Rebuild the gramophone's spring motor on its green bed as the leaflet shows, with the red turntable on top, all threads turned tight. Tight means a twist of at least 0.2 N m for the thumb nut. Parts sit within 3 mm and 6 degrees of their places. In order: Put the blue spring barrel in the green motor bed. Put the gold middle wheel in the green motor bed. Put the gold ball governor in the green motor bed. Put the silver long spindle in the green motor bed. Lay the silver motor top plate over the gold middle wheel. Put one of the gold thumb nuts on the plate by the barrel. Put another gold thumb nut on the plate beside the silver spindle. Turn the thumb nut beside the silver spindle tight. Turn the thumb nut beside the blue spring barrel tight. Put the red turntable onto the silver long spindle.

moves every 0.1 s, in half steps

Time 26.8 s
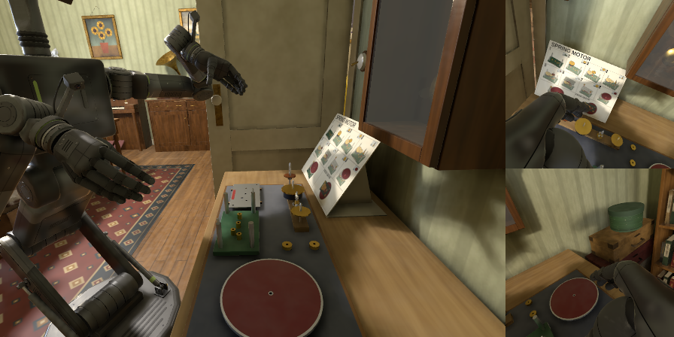C520 R443543363565567535553492416096t515488623i521606624m504606625r487607622l472604602e349572351 L479506454530565430416484448096t515512623i521394624m504394625r487393622l472396602e441510542

R498498498 L498498498
B502498505
B506492517
R500500498 B511484534
B516476549
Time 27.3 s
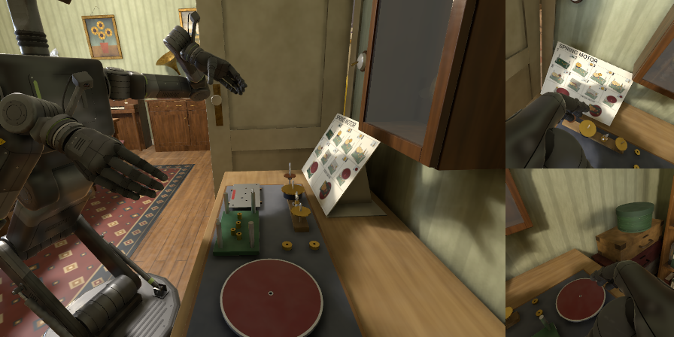C520 R449542365563567539559492420096t515488623i521606624m504606625r487607622l472604602e354572347 L478506458535565432420483442096t515512623i521394624m504394625r487393622l472396602e437510542

B521471560
B524468567
B525468570
B523469568
L501500504 B521472560
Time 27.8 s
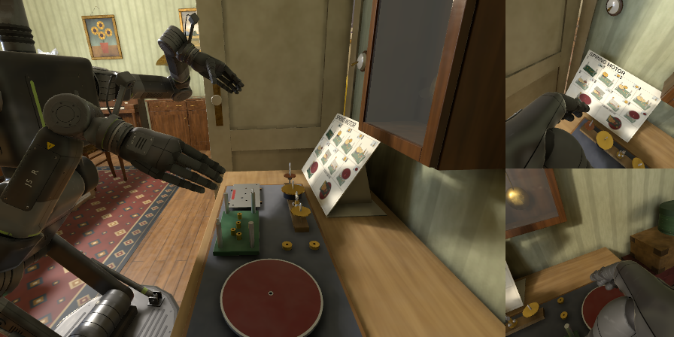C520 R472543371551567553577492436096t515488623i521606624m504606625r487607622l472604602e383572332 L477506469550565443436484425096t515512623i521394624m504394625r487393622l472396602e417510541

B517477549
B512484534
B506492518
hold
hold
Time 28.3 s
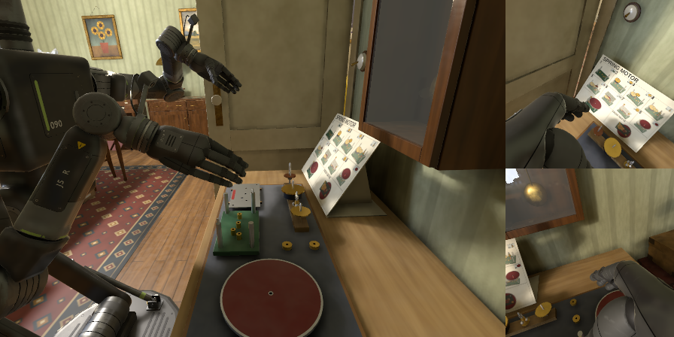C520 R479543375546567558582492443096t515488623i521606624m504606625r487607622l472604602e397572328 L476506473555565448443484420096t515512623i521394624m504394625r487393622l472396602e407510540

hold
hold
hold
hold
R498496499 L501504498e506516496
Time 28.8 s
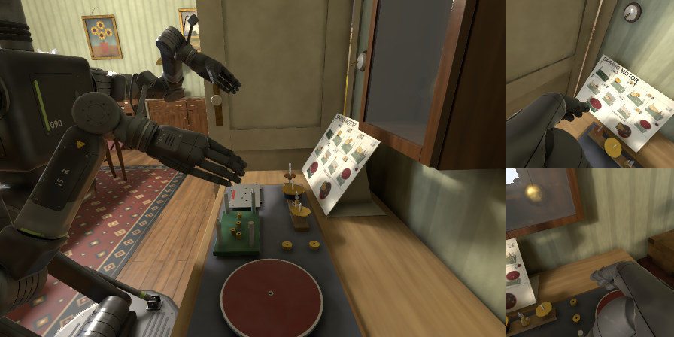C520 R479543375546567558582492443096t515488623i521606624m504606625r487607622l472604602e397572328 L476506473555565448443483420096t515512623i521394624m504394625r487393622l472396602e408510540

Re517510501 L500514500e515538492
Re528516502 L500524500e519554487
R501498498e536520503 L501530498e521560488
Re544522505 L501534498e524562487
Re550524506 L499538497e526566488
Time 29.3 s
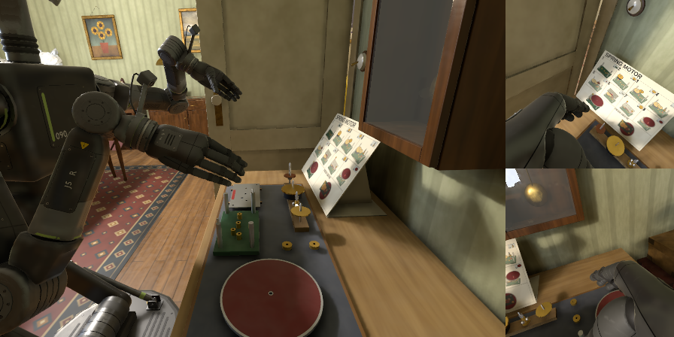C520 R479543375547567558582492443096t515488623i521606624m504606625r487607622l472604602e403576328 L477514473555565448443483420096t515512623i521394624m504394625r487393622l472396602e412523537

Re552524507 L499538497500500500500e526566488
Re552522507 L499538497e526564486
Re548518507 L498534499e524560487
R498500499e543516507 L498528499e524554487
Re533512504 L496520498e522544486
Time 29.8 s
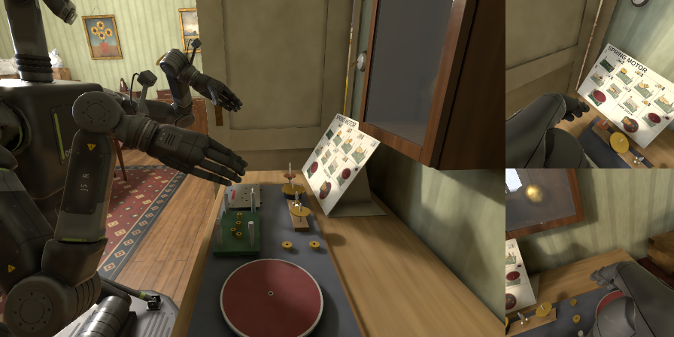C520 R479543375547567557582492443096t515488623i521606624m504606625r487607622l472604602e416582330 L477522473555565448443483420096t515512623i521394624m504394625r487393622l472396602e418538534

L497512497e520536485
L496502498e516524485
hold
L496498498
hold
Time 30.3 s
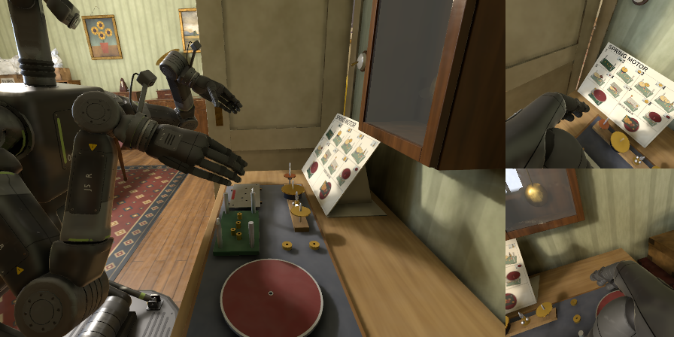C520 R479543376547567558582492443096t515488623i521606624m504606625r487607622l472604602e419583330 L476524473555565448443483420096t515512623i521394624m504394625r487393622l472396602e421544531

hold
hold
E493502
E470509
E440518
E415525
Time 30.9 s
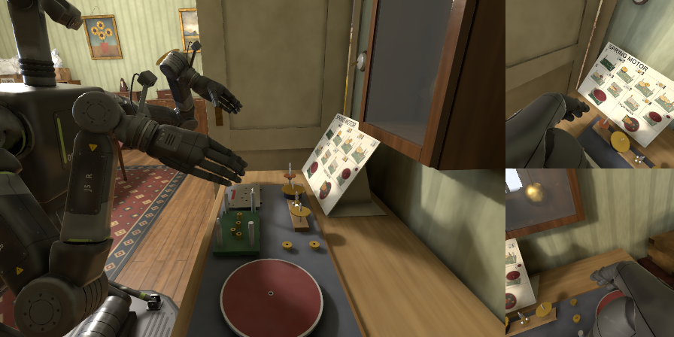C520 R479543376546567558582492443096t515488623i521606624m504606625r487607622l472604602e419583330 L476524473555565448443483420096t515512623i521394624m504394625r487393622l472396602e421544531

E411526
E429521
hold
hold
hold
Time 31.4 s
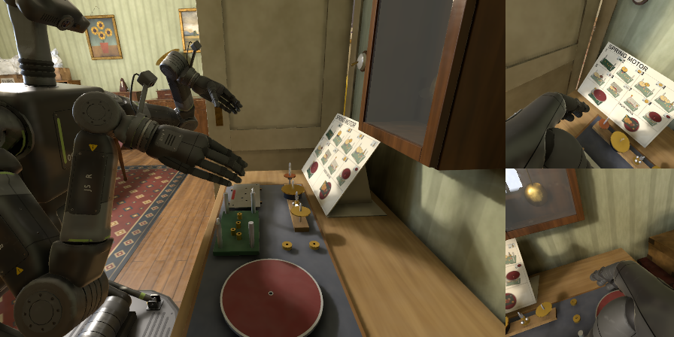C520 R479543375546567558582492443096t515488623i521606624m504606625r487607622l472604602e419583330 L476524473555565448443483420096t515512623i521394624m504394625r487393622l472396602e421544531

hold
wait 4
Li501500500r500508501l500501501
Li502500500m501500500r500538496l502520507
Lm502500500r502563471l505552499
Li502500500m502500500r502554450l507563471
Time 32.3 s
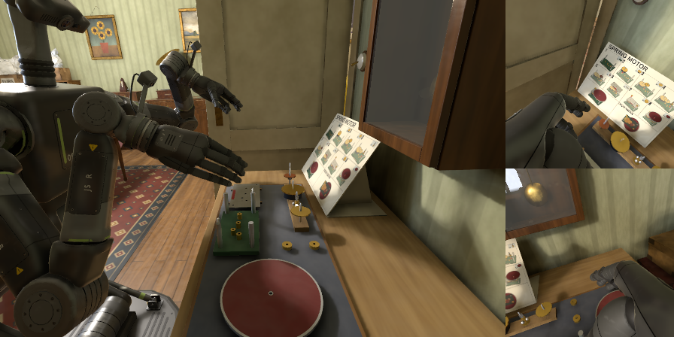C520 R479543376546567558582492443096t515488623i521606624m504606625r487607622l472604602e419583330 L476524473555565448443483420096t515512623i523394624m505394625r488446607l475433608e421544531

Lr502528451l505542452
Lr501505472
Ll501500484
Lr500499497l501500498
Rm500499500 Ll501500498
Ri498500500m500485500r500492501l500499501 Lr500500499
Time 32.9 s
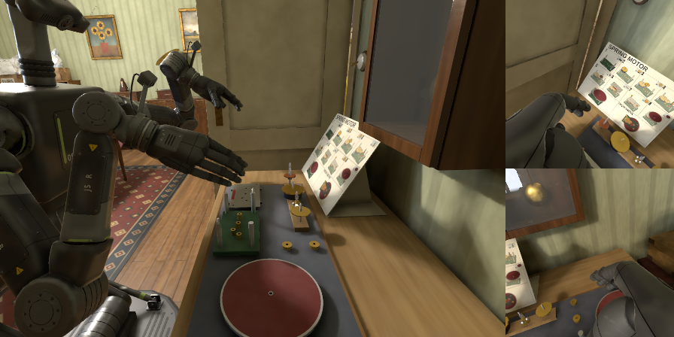C520 R479543376546567558582492443096t515488623i521606624m504606625r487607622l472604602e419583330 L476524473555565448443483420096t515512623i524395624m506394625r490460567l479462562e421544531

Ri496500500m500453485r500462496l502480507 Ll500500498
Ri495500500m501445465r502437471l505448498 Ll500500499
Rm502457453r502446450l507437471
Ri498500500m502482464r502473451l505458452
Rr501495472
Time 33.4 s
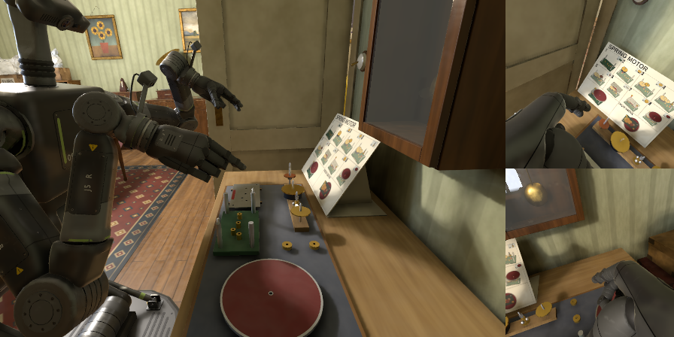C520 R479543376546567558582492443072t515488623i516604624m506545580r489540576l479538579e419583330 L476524473555565448443483420096t515512623i524395624m506394625r490460566l479461560e421544531

Rm501499494l500500482
hold
R500508490502492500500t500503501i500497501r500500498l501500498 L512508494508512498500e484496514
R504528472504480502500t500514504i500486504m500500498r500500497l501500497 L538530484520536496500e462498528
R506544458506470502500t500504501i500496501m499500500r500500499l500501499 L560548478530554494500e460508524
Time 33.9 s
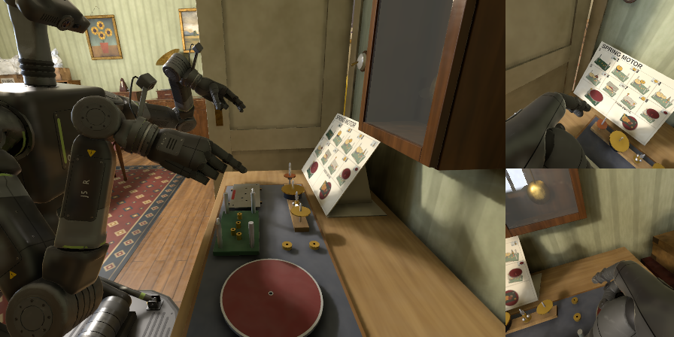C520 R479545374542567561585494448066t515491624i516601625m507544574r490540566l479539560e415585328 L480527472550568446435489425096t515512623i524395624m506394625r490460566l479461560e418543534

R506548452508466502500t500507502i500494502 L568554476534562494500
R506546454508464502500t500514502i500486502m500500498r500501499l500501498 L568554474534562494500t500499500m500501500
R506546454508466502500t500500499i500502499m501500500r500500501l501500500 L568554474534562494500
R506546456508466500500t500507501i500496501m501500499r500500499l501500499 L568554472534562492500
R508548456508466502500t500491498i500510498m500500502r500500501l500500501 L568554472534564492500
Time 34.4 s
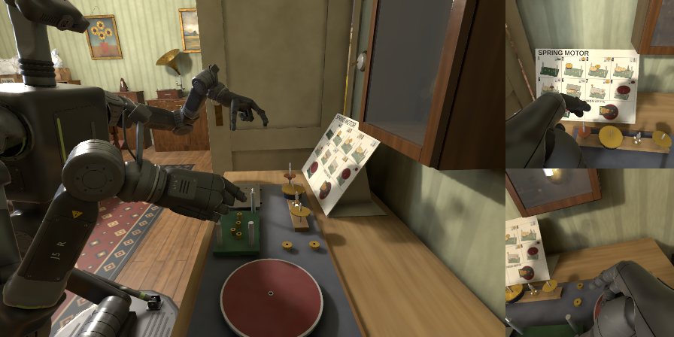C520 R480557363521563575597498475053t515501626i516593627m507544573r490540565l479539559e398589319 L496541466524582448405508469096t515511623i524395624m506395625r490460566l479461560e417547533

R508546454508466502500t500498498i500502498l500500501 L568554472536564492500i500501500
R508546454506466502500t500497498 L568554472534562492500
R506546456506466500500t500501499i500495498 L568556470534562492500
R506548458508464500500t500505500i500498499 L566556470534562492500
R504536468506472500500i500496500 L566554470536564492500m500501500
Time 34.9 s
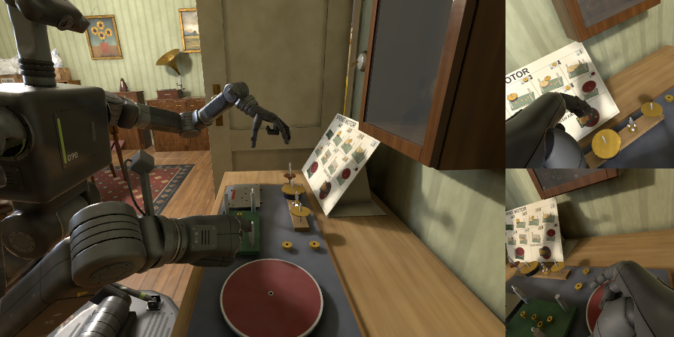C520 R482570352496558581600500506053t515500624i516591625m506544575r490540566l479539560e395587314 L513556459505594467405515526096t515511623i524396624m506395625r490460566l479461560e429549522

R502518482t500518500i500485500m500500497r500500498l500500498 L564554470536564494500
R498502496500496500500t500502500i500498500m500499500r500500501l501500500 L562558470534560494500
Rr500500501 L558564472532558492500
Rm500500501r500500501l500500501 L548572476528550494500t500499501
L534576482518534496500
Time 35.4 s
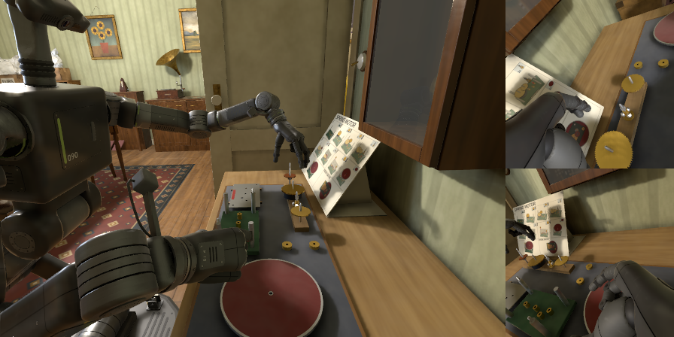C520 R482572350490557582599500512045t515505625i516588625m506543574r490540566l479539560e396586313 L528572453499600494432504573096t515511623i524396624m506395625r490460566l479461560e444545503

L518574492510516496500
L504572498504506496500
L498552502
L498528502
hold
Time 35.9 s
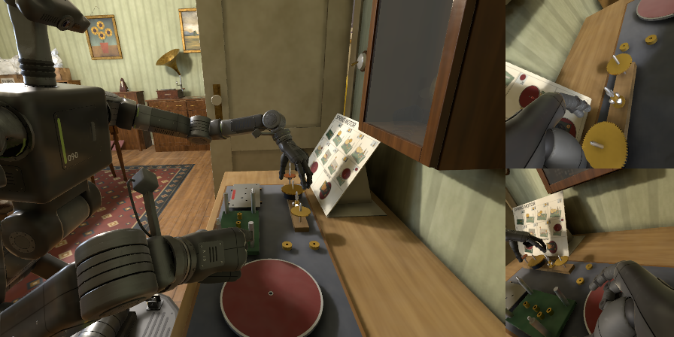C520 R482572350490557582599500512047t515504624i516589625m506544574r490540566l478539560e396586313 L530587452501600498437502578096t515510624i524396624m506395625r490460566l479461560e444550498

L498498500500500500500
hold
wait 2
L496496502
R498496502 L496494504
hold
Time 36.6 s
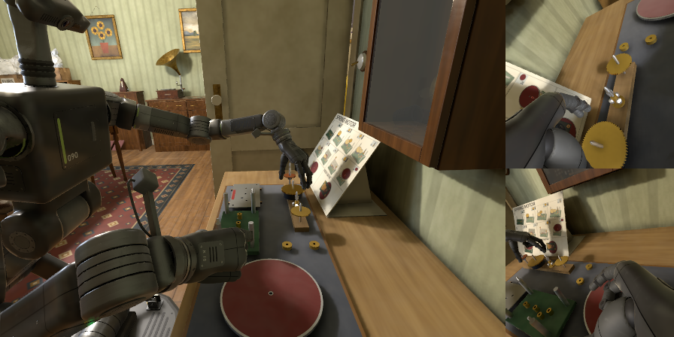C520 R482572350490557582599500512047t515504624i516589625m506544574r490540566l478539560e396586313 L530587452501600498437502578096t515510624i524396624m506395625r490460566l479461560e444550498

hold
R498498502 L498498500
hold
L498500500t500498501i500503501m500503500
L498514500
L498532502t500496501i500505501
L498542502m500501500l500500499
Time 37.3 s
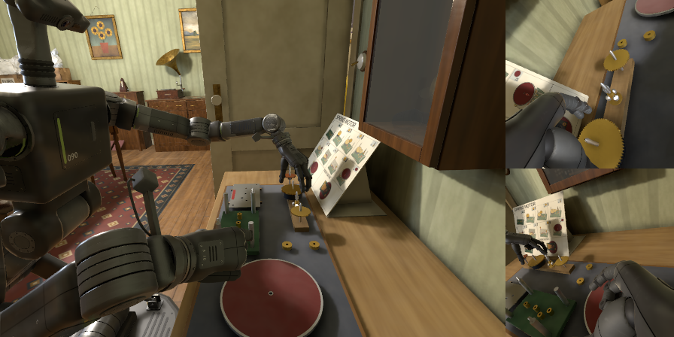C520 R482572350490557582599500512047t515504624i516589625m506544574r490540566l478539560e396586313 L530592452501600498437502578093t515508624i524400625m506398625r490460566l479461560e444551498

L500536502t500493502i500504501m500504501r500500499l500500498
L498522500t500499500i500499500m500501500r501500500l500500499
L498508500t500496501i500502500m500503500r500500499
Lt500492502i500505501m500504500r500500497l501499498
Lt500502499i500500499m500501500r500500501l500500501
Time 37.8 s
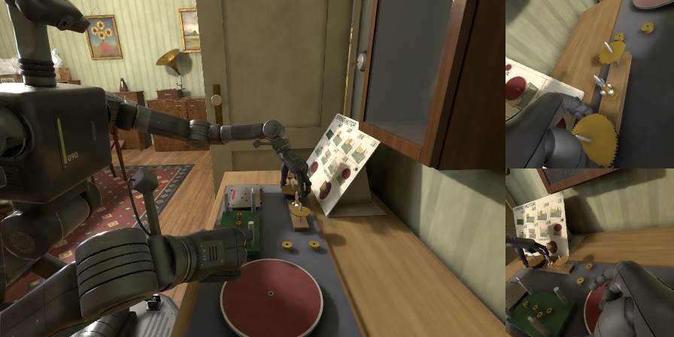C520 R482572350490557582599500512047t515504624i516589625m506544574r490540566l478539560e396586313 L530596452501600498437502578081t515500626i524404626m506403626r490460564l479461558e443553497

Lt500502499i500503500m500505500r500500501
Lt500508498i500501499
Li500504500m500505500
Li500504500m500505500
Li500504500m500505500
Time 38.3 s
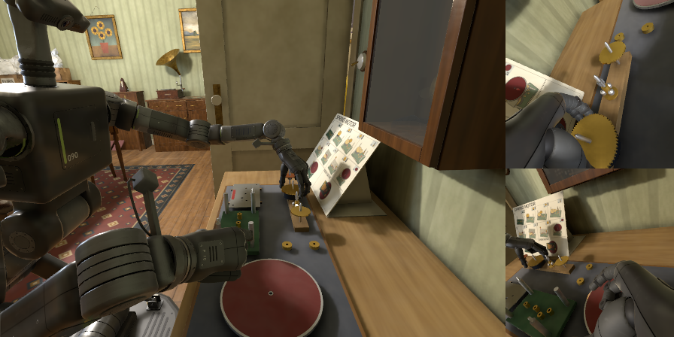C520 R482572350490557582599500512047t515504624i516589625m506544574r490540566l478539560e396586313 L530596452501600498437502578084t515508624i524408626m506409625r490460566l478461560e443553497

Li500504500m500505500
Li500504500m500505500
Li500504500m500505500
Li500504500m500505500
Li500504500m500505500
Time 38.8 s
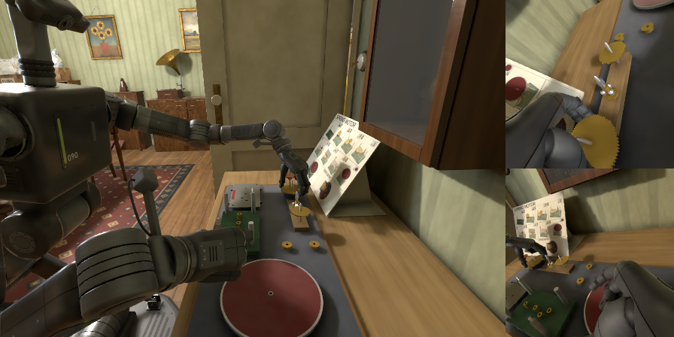C520 R482572350490557582599500512047t515504624i516589625m506544574r490540566l478539560e396586313 L530596452501600498437502578078t515508624i524414626m506416626r490460566l478461560e443553497

Li500504500m501500500
Lt500497501i500501500m500501500
Lt500492502i500502500m500503499r500500499l501499499
Lt500486503i499505500m500506499r500500497l501500497
Lt500486502i499506500m500507499l501499497
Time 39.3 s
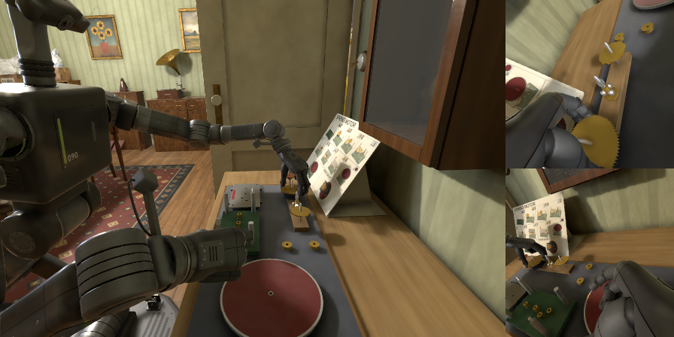C520 R482572350490557582599500512047t515504624i516589625m506544574r490540566l478539560e396586313 L530596452501600498437502578071t515502626i524416626m506417625r490460564l479461558e443553497

Lm500507499r500500497
Li500506500r500500497l501500497
Lm500508499l500500498
Lr500500497l500500498
Lr500500497l500500498
hold
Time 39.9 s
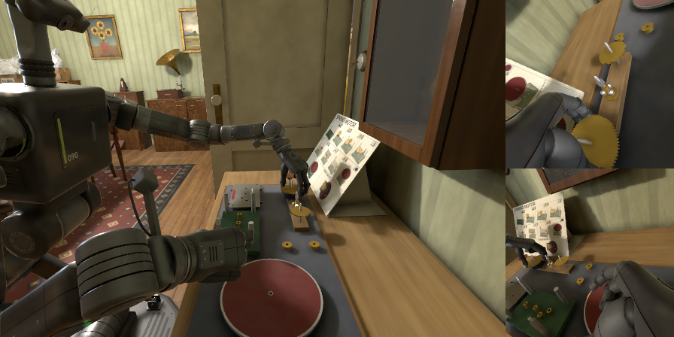C520 R482572350490557582599500512047t515504624i516589625m506544574r490540566l478539560e396586313 L530596452501600498437502578069t515501626i524416626m506417625r490460559l479460554e443553497

Lm500507499r500499498l500499498
hold
L498488502
L498472502r499499499l500499499
L498446502
L498418500e510462510
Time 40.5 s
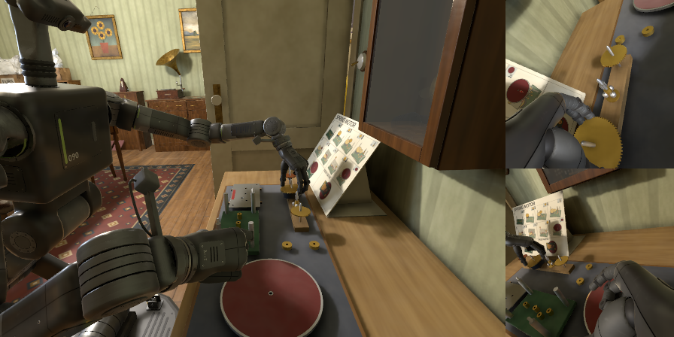C520 R482572350490557582599500512047t515504624i516589625m506544574r490540566l478539560e396587313 L530591452500600499438501578065t515497626i524417626m506417626r490459557l478459552e444552497

L496388498r500499499l500499499e512450514
L482392494500504500500t500493499i499505499m500506499
L466408476500510500500t500494499r500498499
L458440466500512500500t500510498i500504500m500503501r500502510l501503509
L468476476t500508498i501504500m500503501
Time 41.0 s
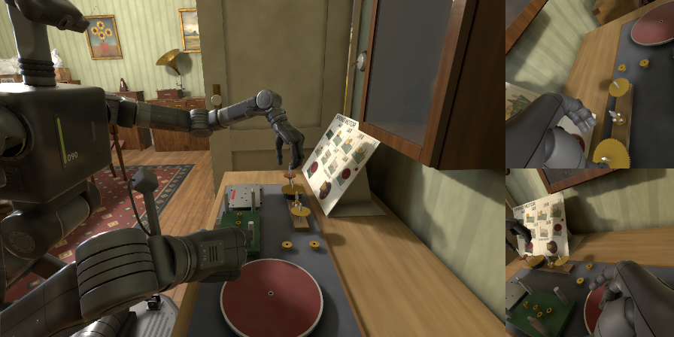C520 R482572350490557582599500512047t515504624i516589625m506544574r490540566l478539560e396586313 L524569447501600499442502581052t515493626i523425625m506427625r490459561l479460555e445543501

Lt500506499m500503501
Lt500501499i500504500m500505500l500500502
L498498502500500500500t500496499i500504500m500505500
Lm500505500
Lt500494500i500504500m500505500
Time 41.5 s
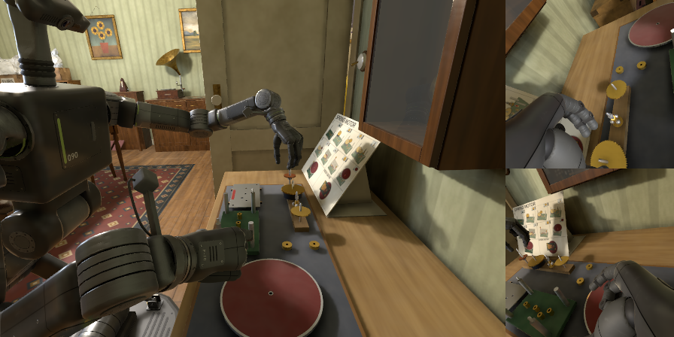C520 R482572350490557582599500512047t515504624i516589625m506544574r490540566l478539560e396586313 L523569447501600499442502582045t515492624i524431625m506434625r490460566l479461560e445544501

Lt500492500i500504500m500505500
Lt500492500m500505500
Lt500493500i500504500m500505500
Lt500493500i500504500m500505500
Lt500494500i500504500m500505500
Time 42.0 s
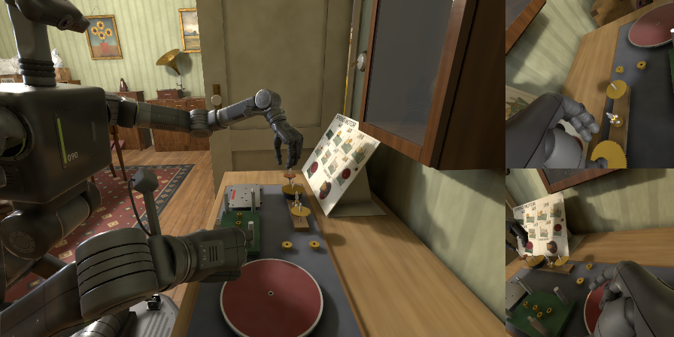C520 R482572350490557582599500512047t515504624i516589625m506544574r490540566l478539560e396586313 L523569447501600499442502582029t515483624i524436625m506441625r490460566l479461560e445544501

Lt500494500i500504500m500505500
Lt500494500i500504500m500505500
Lt500495500i500504500m500505500
Lt500494500i500504500m500504500
Lt499494500i500504500
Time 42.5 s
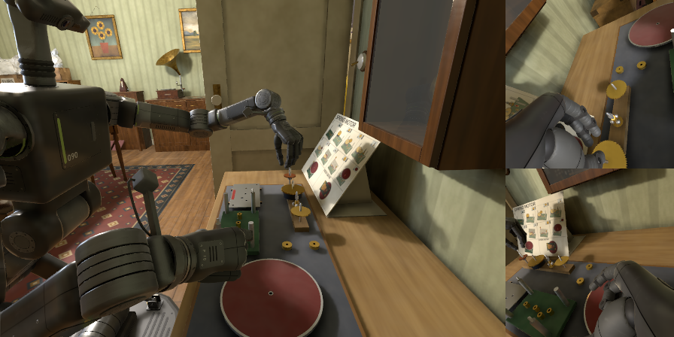C520 R482572350490557582599500512047t515504624i516589625m506544574r490540566l478539560e396586313 L523569447501600499442502582012t516474624i524443625m506449625r490460566l479461560e445544501

Lt499494500i500504500
Lt500494500i500504500
Lt500495500i500505500
Lt500495500i500502500m500498500
L500500502i500496500m500493500
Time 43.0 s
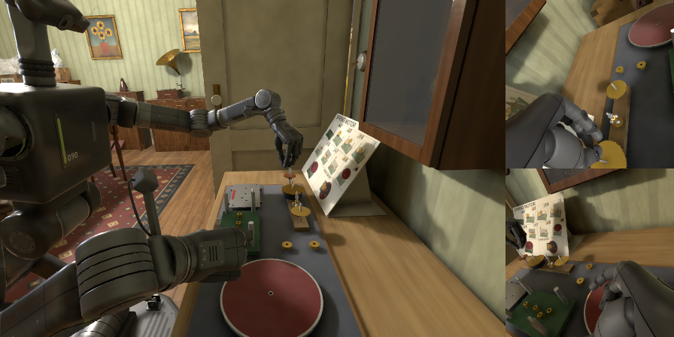C520 R482572350490557582599500512047t515504624i516589625m506544574r490540566l478539560e396586313 L523569447501600499442502582002t515465624i524448625m506449625r490460566l479461560e445544501

L502502504t500496500i500496500m500495500
L502504504500498500500t500502500i500492500m500492500
L502504504t500501500i500497500m500498500
L504506504t500505500i500494500m500494500
L504506506t500502500i500498500m500498500
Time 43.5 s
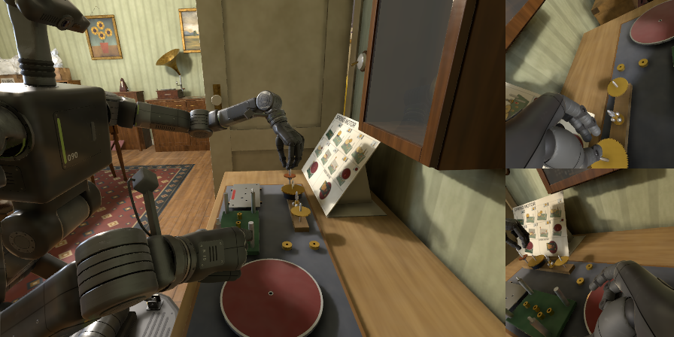C520 R482572350490557582599500512047t515504624i516589625m506544574r490540566l478539560e396586313 L525571448501600499441501581011t515466624i524440625m506440625r490460566l479461560e445544501

L504506506500498500500t500505500i500494500m500494500
L504504506t500503500i500497500m500498500
L504504504t500505500i500495500m500495500
L502504504m500497500
L502506506500498500500t500505500i500495500m500495500
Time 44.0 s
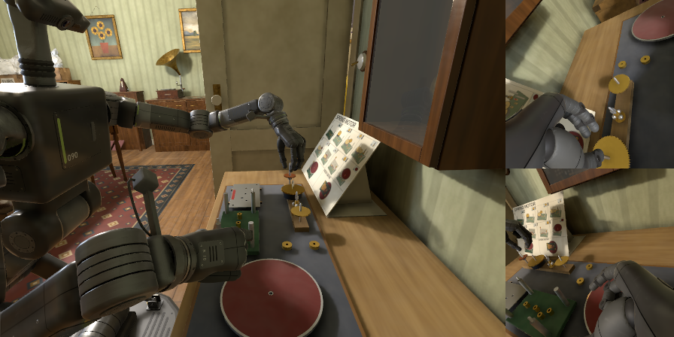C520 R482572350490557582599500512047t515504624i516589625m506544574r490540566l478539560e396586313 L526573449501600499441501581023t515472624i524434625m506434625r490460566l479461560e445544500

L504506506
L504506506t500505500i500495500m500495500
L504504504500498498500m500496500
L504504506t500505500i500496500m500495500
L502506506500498500500i500496500m500496500
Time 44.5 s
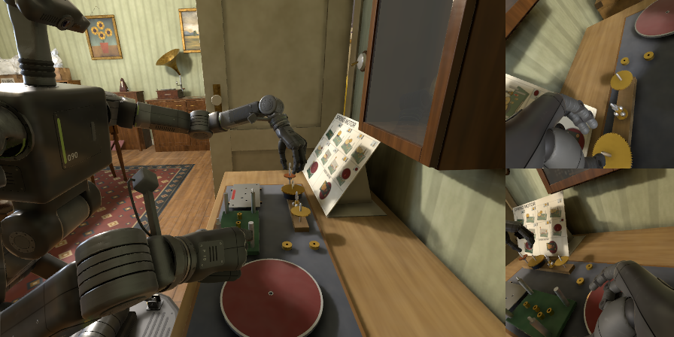C520 R482572350490557582599500512047t515504624i516589625m506544574r490540566l478539560e396586313 L528575450501600499439502579036t515478624i524428625m506427625r490460566l479461560e445545500

L502506506t500505500i500495500m500496500
L502506506i500496500m500496500
L504506506500498500500t500505500i500496500m500496500
L504506504i500496500m500496500
L504506504t500505500i500496500m500496500
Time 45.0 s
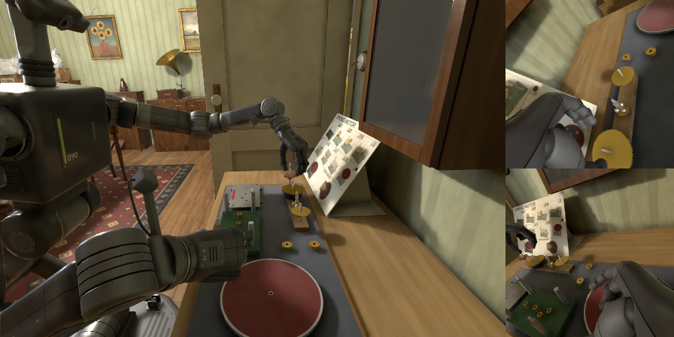C520 R482572350490557582599500512047t515504624i516589625m506544574r490540566l478539560e396586313 L529577451501600499438501579048t514484624i524421625m506421625r490460566l479461560e445545499

L502508504i500496500m500496500
L502508504t501505500i500496500m500496500
L502508504498498500500t501504500m500496500
L502508504t500505500i500496500m500496500
L500512504t500505500i500498500m500496500
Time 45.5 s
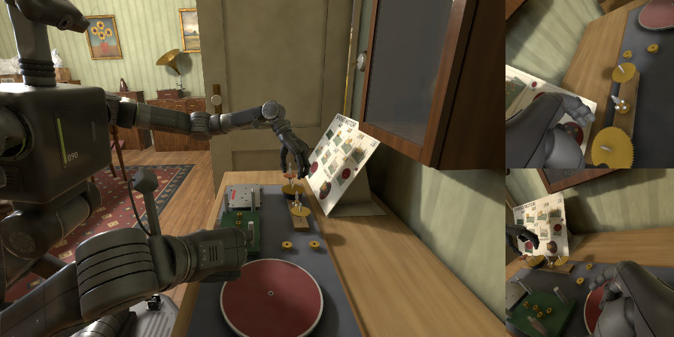C520 R482572350490557582599500512047t515504624i516589625m506544574r490540566l478539560e396586313 L530580452501600498438502578060t515491624i524416625m506415625r490460566l479461560e445546499

L500512502t500505500i500495500m500496500
L500512502t500505500m500497500
L500514502t500504500i500495500m500496500
L498516502t500505500i500495500
L498518502t500504500i500495500m500495500
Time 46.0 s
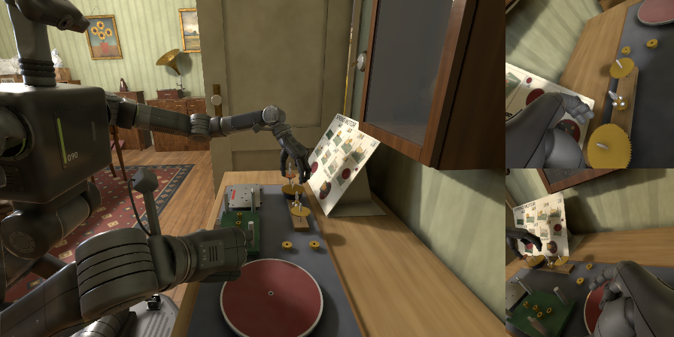C520 R482572350490557582599500512047t515504624i516589625m506544574r490540566l478539560e396586313 L530584452501600498438502578074t515498624i524409625m506410625r490460566l479461560e445548498

L498518500t500506500i500494500
L498518500m500495500
L498518500t500508500i500492500m500491500
L498514502t500508499i500492500m500489500
Li500494499m500492500
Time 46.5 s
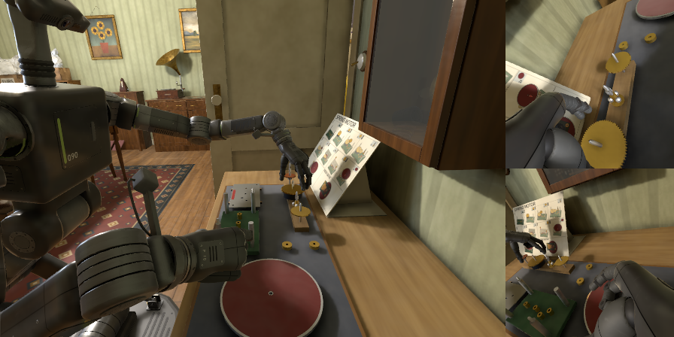C520 R482572350490557582599500512047t515504624i516589625m506544574r490540566l478539560e396586313 L530588452501600498438502578096t515508624i524397625m507397626r490460566l479461560e444550498

hold
hold
L498512502502498498500t500498501i500499500m500502500
L498526502t500496501
L498536500i500501499m500504500
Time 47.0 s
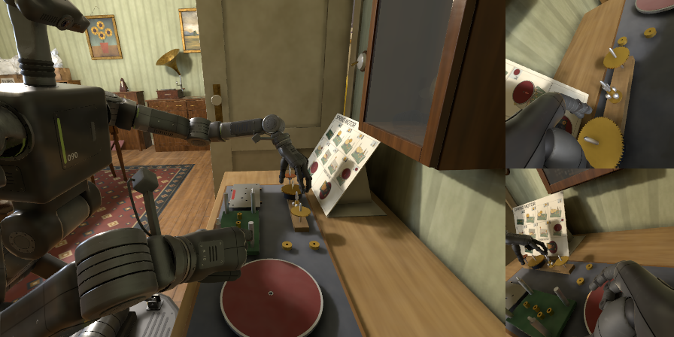C520 R482572350490557582599500512047t515504624i516589625m506544574r490540566l478539560e396586313 L530592453501600499437502578094t515507624i524399626m507397626r490460566l479461560e443551498

L498532500t500495501i500499500m500501500
L498520500t500490502i500502501m500504501r500499498l500500498
Lt500499500i499500500m500501500r500499500l501500500
Lt500494501i499505501m500504500r500500499l500500499
L498498500t500504499i500498499m500500499r500500501l500500501
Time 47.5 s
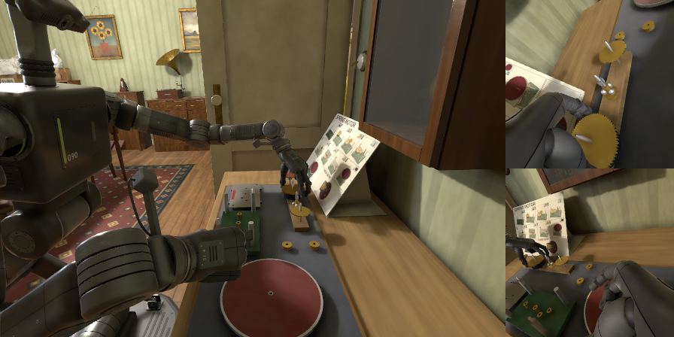C520 R482572350490557582599500512047t515504624i516589625m506544574r490540566l478539560e396586313 L530596452501600499437502578085t515502625i523401626m506401626r490459565l479461559e443553497

Lt500499499i501502499m500504499
Lm500504500r500500501
Li500503499m500505500
Lt500497500i500504500m500505500
Lt500496500i500505500m500505500
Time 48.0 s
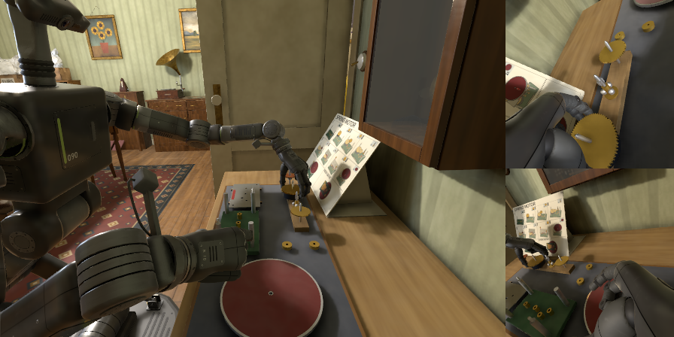C520 R482572350490557582599500512047t515504624i516589625m506544574r490540566l478539560e396586313 L530596452502600499437502578077t515499625i524406625m506408625r490460566l478461560e443553497

Lt500496500i500506500m500505500
Lt500496500i500505500m500505500
Lt500501500i500505500m500505500
Lt501500500i500501500m500501500
Lt500492501i500503501m500502500r500500499l501500499
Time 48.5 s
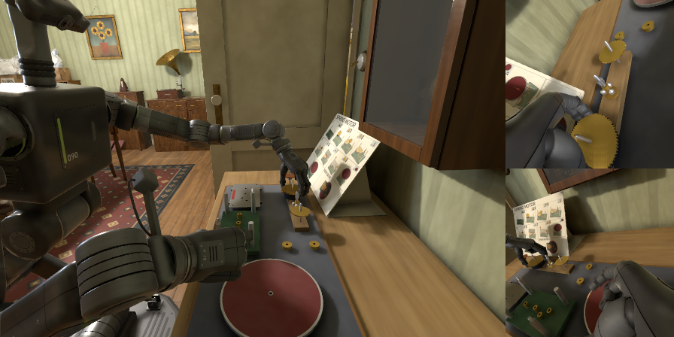C520 R482572350490557582599500512047t515504624i516589625m506544574r490540566l478539560e396586313 L530596452501600499437502578072t515499624i524411625m506412625r490460566l478461560e443553497

Lt500483500i499506500m500505499r500500497l501500497
Lt500478499i499510500m500508499
Lt501481499r500500497
Lt501482499i499511500m500509499r500500497l501500498
Ll501500498
Lr500500497l500500498
Lr500500497l500500498
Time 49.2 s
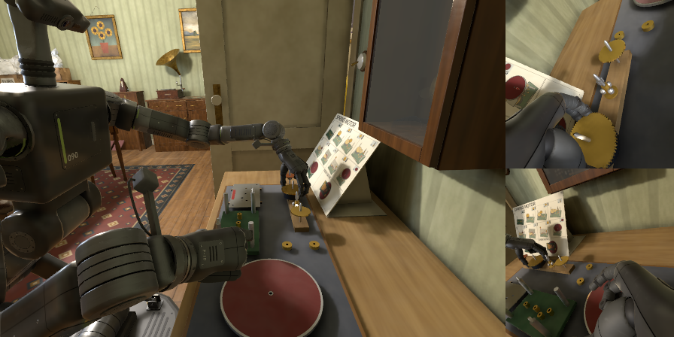C520 R482572350490557582599500512047t515504624i516589625m506544574r490540566l478539560e396586313 L530596452501600499437501578066t515494625i524412625m506413625r490460561l479461555e443553497

hold
Lr500499497l500499498
L498492500
hold
Lr500499499l500499499
